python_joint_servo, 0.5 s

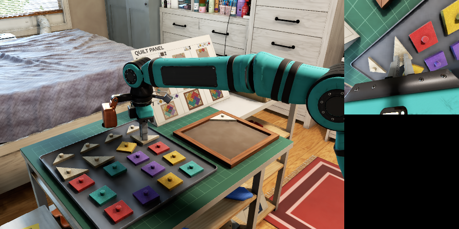R joints -17 23 77 0 80 -54, 847 247 891, 0 0 -100, -95 32 0, 13. Camera 92 699 1411, 71 -54 -45, -61 -79 -1
arm.servo_j([-0.304, 0.398, 1.349, 0.002, 1.390, -0.939])
arm.gripper.move(0.013)

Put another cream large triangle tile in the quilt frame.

arm.servo_j([-0.273, 0.333, 1.381, 0.001, 1.424, -0.574])
arm.gripper.move(0.010)
